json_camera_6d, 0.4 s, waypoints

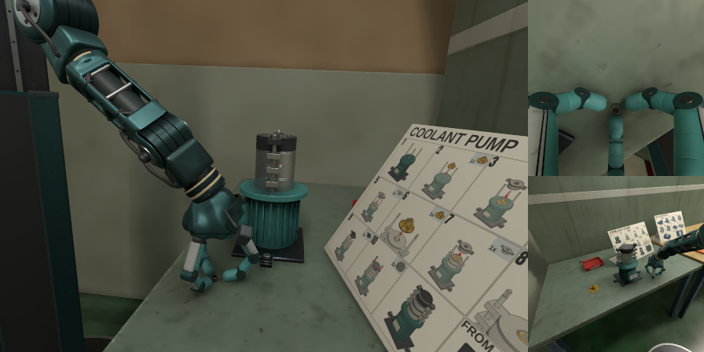R -82 176 499, -4 97 23, -100 -2 -8, 25, tips 0 -22 136, 19 11 136, -17 10 136. Base. Camera 287, 5 -97 -23
{"arm": {"position": [-0.082, 0.176, 0.499], "rotation": [0.072, 0.234, -0.970, -0.997, -0.025, -0.080], "gripper": 0.025, "thumb": [0.000, -0.022, 0.136], "index": [0.019, 0.011, 0.136], "middle": [-0.017, 0.010, 0.136]}, "base": [0.000, 0.000, 0.000]}

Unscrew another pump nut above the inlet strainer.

{"arm": {"position": [-0.083, 0.142, 0.491], "rotation": [0.072, 0.227, -0.971, -0.996, -0.028, -0.081], "gripper": 0.021, "thumb": [0.000, -0.020, 0.136], "index": [0.017, 0.010, 0.136], "middle": [-0.017, 0.010, 0.136]}, "base": [0.000, 0.000, 0.000]}
